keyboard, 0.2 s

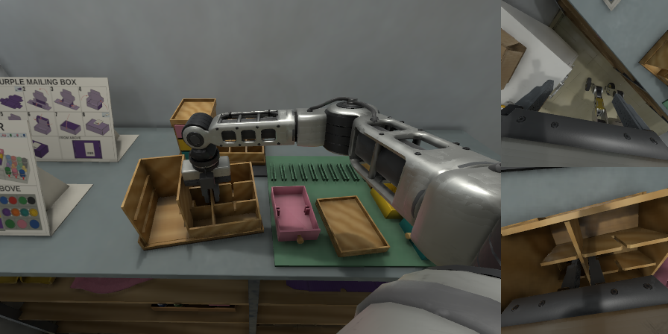R -107 434 372, 0 100 0, 99 0 17, 16. L -473 184 62, 0 100 0, 87 0 50, 110. Base. Head -30 41. Camera 1342, 0 66 75, 100 0 0

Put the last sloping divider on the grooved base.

R> r17
